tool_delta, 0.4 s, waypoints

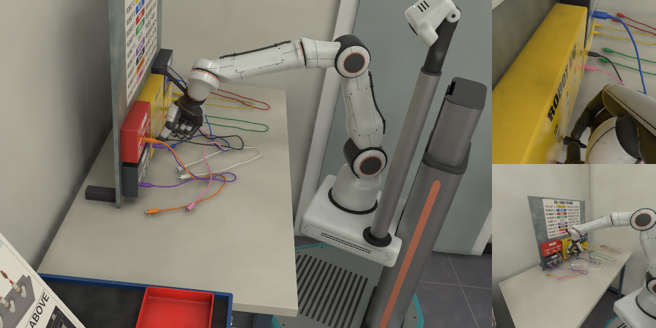R -178 849 1384, -47 82 -32, 9 41 91, 0, tips 24 52 154, 26 79 157, 9 64 89, -14 61 79, -31 59 72. Base. Camera 918, 6 55 84, 99 -11 0

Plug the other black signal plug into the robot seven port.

R510498504500501499500t505522488i505478486m500500500r500500500l501500500 B500500500
